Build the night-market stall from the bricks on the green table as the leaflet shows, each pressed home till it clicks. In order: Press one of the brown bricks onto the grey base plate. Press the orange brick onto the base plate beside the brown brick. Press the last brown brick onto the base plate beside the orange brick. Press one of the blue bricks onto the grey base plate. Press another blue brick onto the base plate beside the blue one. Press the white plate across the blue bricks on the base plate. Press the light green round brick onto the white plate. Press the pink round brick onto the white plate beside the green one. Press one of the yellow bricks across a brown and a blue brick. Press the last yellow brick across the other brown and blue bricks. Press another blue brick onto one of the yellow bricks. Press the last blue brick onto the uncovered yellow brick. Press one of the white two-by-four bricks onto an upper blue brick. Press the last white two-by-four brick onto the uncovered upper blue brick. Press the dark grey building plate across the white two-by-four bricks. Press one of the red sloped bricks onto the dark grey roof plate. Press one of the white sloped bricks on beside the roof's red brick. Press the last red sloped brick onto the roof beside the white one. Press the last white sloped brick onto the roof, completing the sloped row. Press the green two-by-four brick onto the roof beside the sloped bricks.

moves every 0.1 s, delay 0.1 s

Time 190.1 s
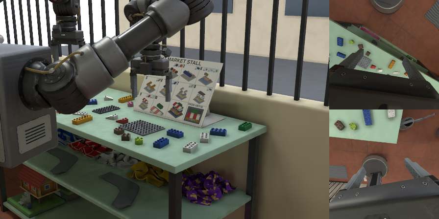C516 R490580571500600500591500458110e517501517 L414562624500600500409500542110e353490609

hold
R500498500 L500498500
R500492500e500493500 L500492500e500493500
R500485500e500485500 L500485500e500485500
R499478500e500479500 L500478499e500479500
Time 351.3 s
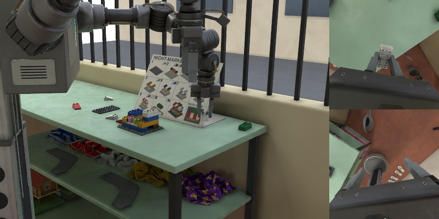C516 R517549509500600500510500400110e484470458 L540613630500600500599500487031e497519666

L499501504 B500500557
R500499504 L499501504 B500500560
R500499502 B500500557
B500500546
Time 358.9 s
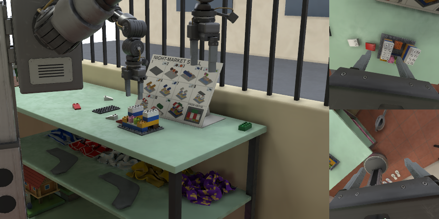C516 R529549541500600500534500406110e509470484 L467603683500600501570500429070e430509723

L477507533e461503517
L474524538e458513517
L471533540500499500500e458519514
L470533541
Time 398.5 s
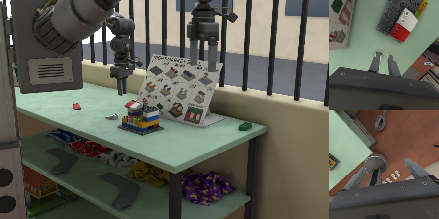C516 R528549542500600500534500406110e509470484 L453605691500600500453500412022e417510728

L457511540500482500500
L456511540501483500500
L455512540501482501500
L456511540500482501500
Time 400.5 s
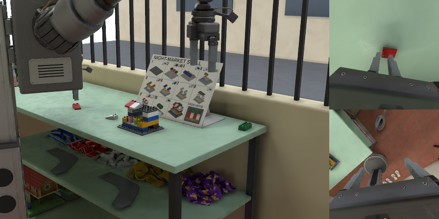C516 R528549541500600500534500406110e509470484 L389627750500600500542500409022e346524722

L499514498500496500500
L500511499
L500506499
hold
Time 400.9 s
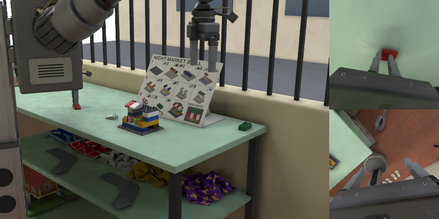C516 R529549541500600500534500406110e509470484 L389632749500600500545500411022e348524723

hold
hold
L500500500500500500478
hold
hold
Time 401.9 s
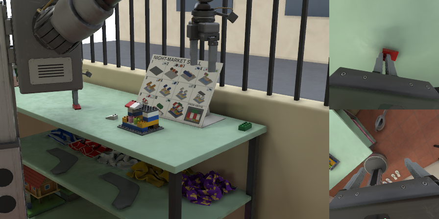C516 R528549541500600500534500406110e509470484 L389632749500600500545500411009e348524723

L512475488500505500500
L525471476500510500500
L535473468499514500500
L541478463499516501500
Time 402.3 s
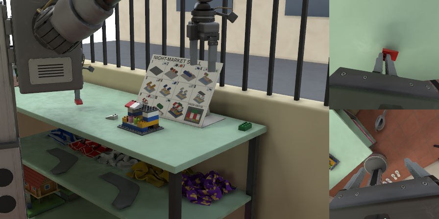C516 R528549541500600500534500406110e509470484 L397621742501600501535501406009e347523723

L543482461499516501500
L543484461500516500500
L543485461500517500500
L543485460499517500500
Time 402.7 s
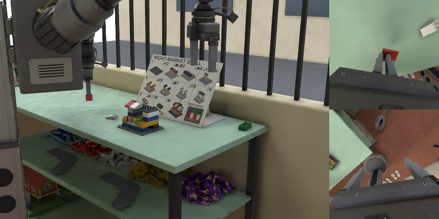C516 R529549541500600500534500406110e509470484 L415614726500600501512501401009e361521728

L543486460499517500500
L544486460499517500500e556492511
L544486460500517500500e562490507
Re500499500 L543486460500517500500e565486502
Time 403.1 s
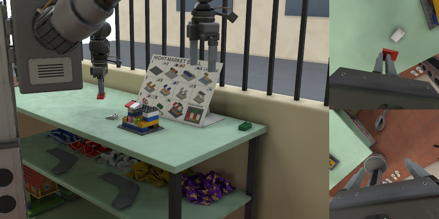C516 R529549541500600500534500406110e509470484 L433607709500600500486500401009e385518733

L543486460499517500500e566481497
L544485460499517500500e568476491
L542485461500517500500e565475486
L542485460500517500500e563479481
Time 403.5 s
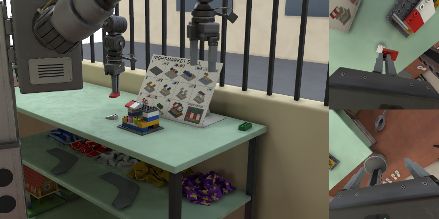C516 R529549541500600500534500406110e509470484 L451602692500600500462500407009e414509729

L543487460500517500500e562484475
L544489460499517500500
L542494461499516500500
L538501464500515500500
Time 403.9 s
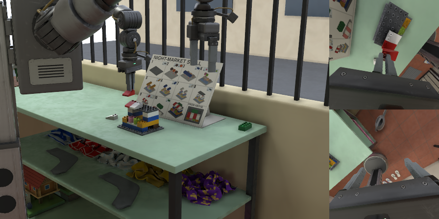C516 R529549541500600500534500406110e509470484 L470596675500600500440500420009e439504718

L529509473500512499500
L517516485500507499500
L507515495
L501508499
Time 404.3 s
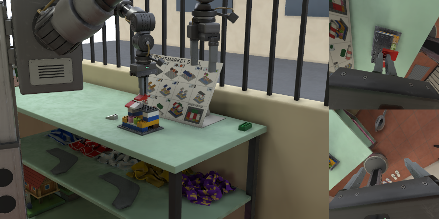C516 R529549541500600500534500406110e509470484 L480600666499600501430500429009e449507711

hold
hold
hold
L499506501
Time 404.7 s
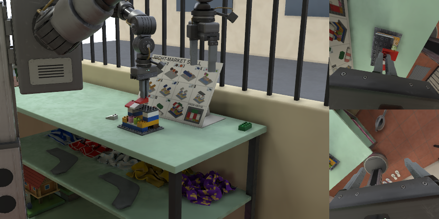C516 R528549541500600500534500406110e509470484 L480602665500600500430500429009e450508711

L498511502
L498513502
L499511501
L499508500
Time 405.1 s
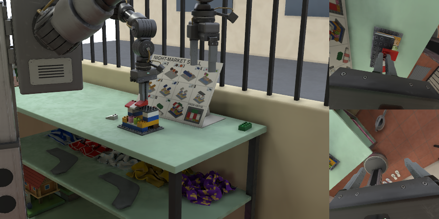C516 R529549541500600500534500406110e509470484 L480606666500600500430500429009e450512711

L499505500
L500503500
L500504501
L500507501e501501500
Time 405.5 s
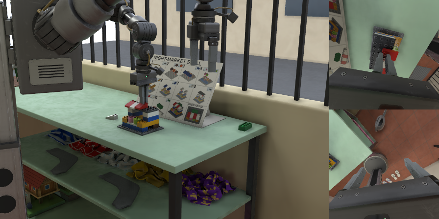C516 R529549541500600500534500406110e509470484 L480608666500600500430500429009e450513711

L500510500
L500513500
L500514500
L500515500
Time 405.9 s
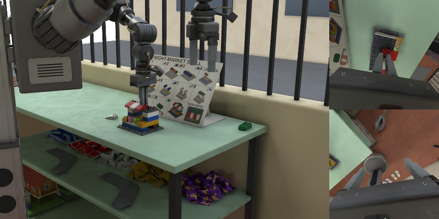C516 R528549541500600500534500406110e509470484 L480610666500600501430501429009e450513711

L500514500
L500508500
L500501500
L500500500
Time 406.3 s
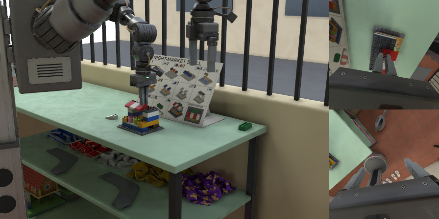C516 R528549541500600500534500406110e509470484 L480610666500600501430501429009e450513711

hold
L499500500
hold
hold
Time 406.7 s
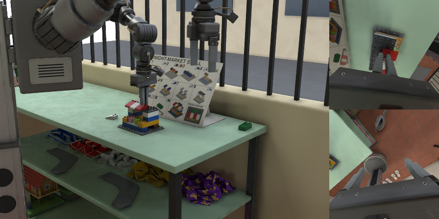C516 R528549541500600500534500406110e509470484 L480610666500600500430500429009e450513711

hold
L499500500
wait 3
L500500500500500500513
hold
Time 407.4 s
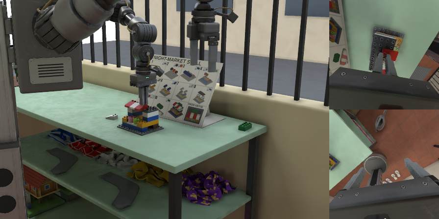C516 R529549541500600500534500406110e509470484 L480610666500600500430500429009e450513711

hold
hold
L499494501500499500500
L497484502500497500500
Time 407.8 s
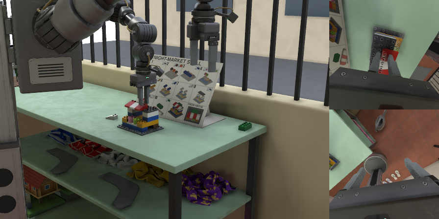C516 R529549541500600500534500406110e509470484 L479609666500600500430500429022e450513711

L493479506500490500500
L487482512500481500500
L482489517500473500500
L478497521500469500500
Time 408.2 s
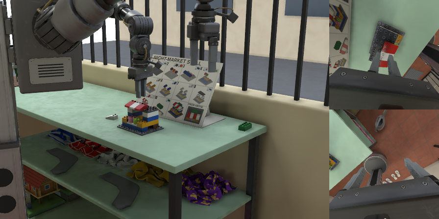C516 R529549541500600500534500406110e509470484 L476602670500600500445500416022e446509714

L477502521500467500500e472501518
L478505520500467500500e473503516
L479505520500467500500e473504514
L478505520500467500500
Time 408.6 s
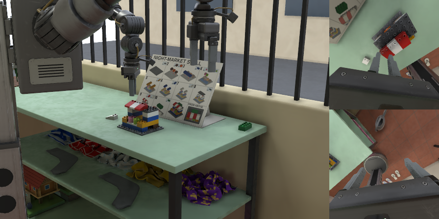C516 R529549541500600500534500406110e509470484 L465603680500600500497500400022e431510723

L478505521500467500500
L477505521500467500500
L478505521500468500500
L478505520500468500500
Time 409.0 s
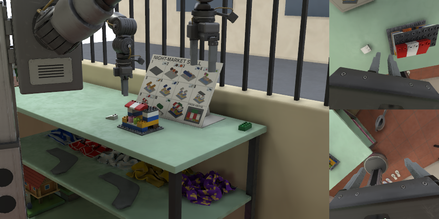C516 R529549541500600500534500406110e509470484 L457605687500600500538500408022e421512728

L478508520500468501500e470505508
L478514520500467501500e471506507
L480524519500470500500
L483537516500475500500
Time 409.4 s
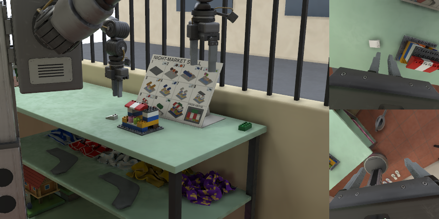C516 R529549541500600500534500406110e509470484 L448610696500600500576500436022e408515731

L489540511500483500500
L495535505501492500500
L498523501
L499509499500500500500
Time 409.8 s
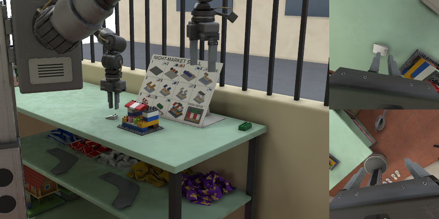C516 R529549542500600500534500406110e509470484 L444626700500600500588501453022e404524732

L500501500
hold
hold
L501506500
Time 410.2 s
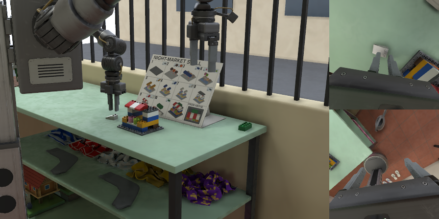C516 R528549541500600500534500406110e509470484 L443626700500600500588500453022e403524732

L502511500
L501512500
L500510500
L500506499
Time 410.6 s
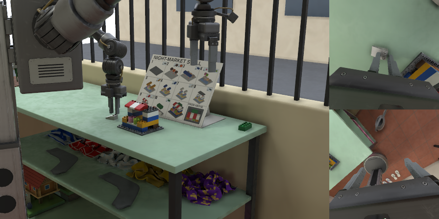C516 R529549541500600500534500406110e509470484 L444630700500600500588500453022e405526731

L500502499
hold
hold
L500500500500500500478
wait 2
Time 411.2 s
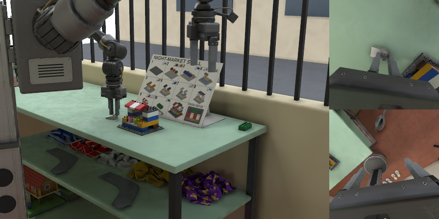C516 R529549541500600500534500406110e509470484 L444632700500600500588500453022e405527731

hold
hold
hold
L500494500
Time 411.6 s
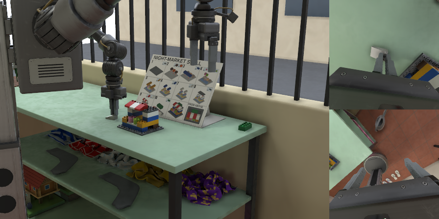C516 R529549541500600500534500406110e509470484 L444632700500600500588500453009e405527731

L500484500
L502470499500498500500
L506457498500496500500e497477502
Re500500501 L513451496500493500500e504473500
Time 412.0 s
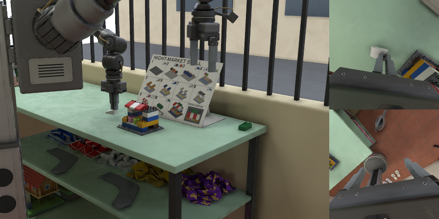C516 R529549541500600500534500406110e509470484 L445623700500600500589500455009e403524732

L521451494500488500500e514472497
L530460491500483501500e527477494
L537472489500479501500
L541481486500476500500
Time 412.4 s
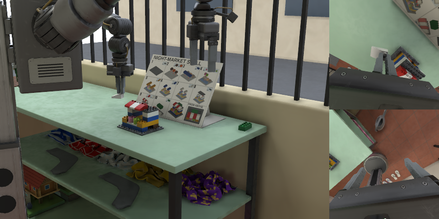C516 R528549541500600500534500406110e509470484 L457603696500600500597500477009e413511730

L540487483500474500500e541485486
L538490479500473500500e543482482
L534491474500473500500e541486481
L529490469500474499500e537492481
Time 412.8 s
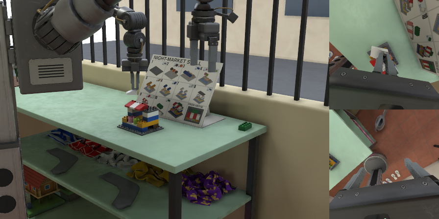C516 R529549541500600500534500406110e509470484 L473598687500600500599500516009e430505723

L524491465500474499500e535495480
L520492462500474500500e535490477
L517493459499474500500e535483472
L514498460499476500500
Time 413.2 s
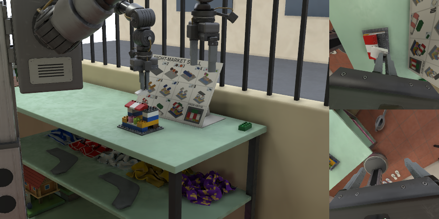C516 R529549542500600500534500406110e509470484 L481595674500600500588500547009e442503716

L511506464500478500500
L508514473500483500500
L505520487500491500500
L502517496
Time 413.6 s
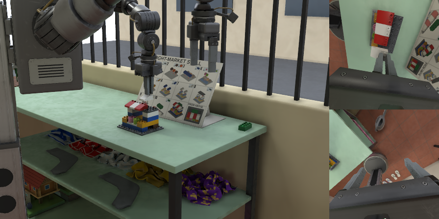C516 R529549541500600500534500406110e509470484 L486600660500600501571500570009e456504705

hold
L499502500
hold
hold
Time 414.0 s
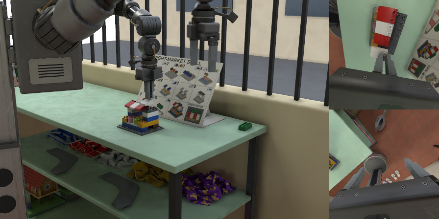C516 R528549541500600500534500406110e509470484 L486602660500600500571500571009e456506705

L500505501
L499510501
L498512501
L499511501
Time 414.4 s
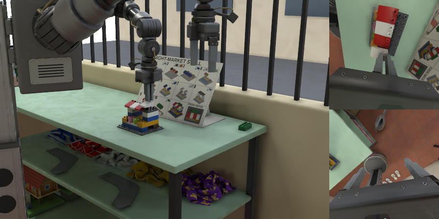C516 R529549541500600500534500406110e509470484 L485605660500600500571500571009e456507705

L499508501
L499505500
L500503500
L500504500
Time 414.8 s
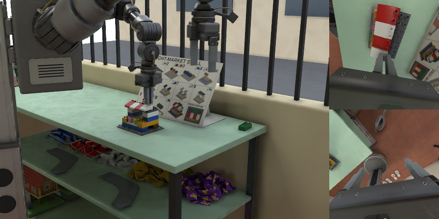C516 R529549541500600500534500406110e509470484 L485608660500600500571500571009e456510705

L500507500
L499511500
L499514500
L499514500
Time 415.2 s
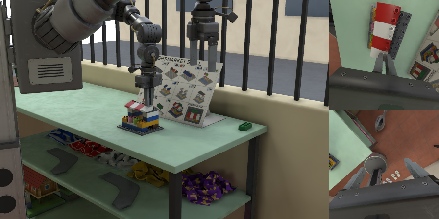C516 R528549541500600500534500406110e509470484 L485610660500600501571499571010e457512705

L499515500
L499513500
L499507500
L499501500e500497500
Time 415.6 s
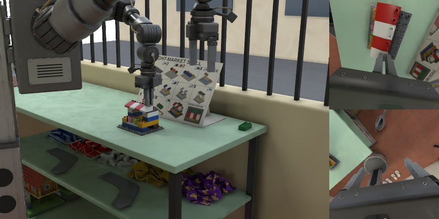C516 R528549541500600500534500406110e509470484 L485610660501600501571499571009e457512705

L499499500
hold
hold
hold
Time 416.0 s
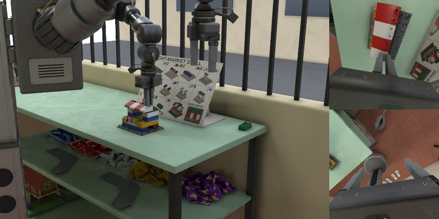C516 R529549541500600500534500406110e509470484 L485610660500600500571500571009e457511705

hold
L500499500500500500513
hold
L500500500
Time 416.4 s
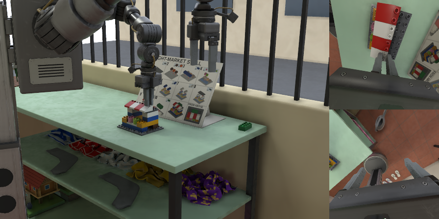C516 R529549541500600500534500406110e509470484 L485609660500600500571500571020e457511705

hold
L500499500
L498489501
L493479503
L479477509
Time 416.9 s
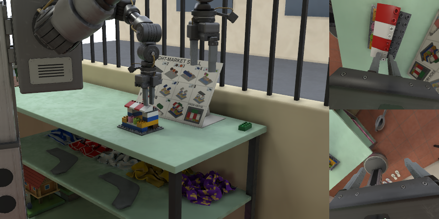C516 R529549541500600500534500406110e509470484 L485607661500600500571500571022e455508706

L467481514
L466486515
L472490513
L485494507
